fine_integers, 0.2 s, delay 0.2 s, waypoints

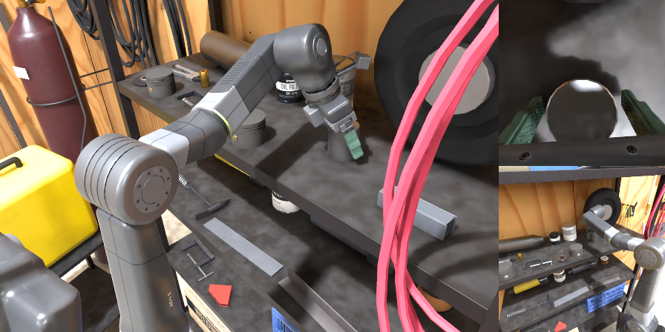R 427 -358 1404, 15 -38 -91, -93 -37 0, 89. Camera -276 -250 1829, 82 11 -57, 8 -99 -7
42696,-35844,140360,23680,-15999,5098,8855

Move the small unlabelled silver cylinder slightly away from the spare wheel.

42780,-35763,140414,23628,-16057,5115,4855
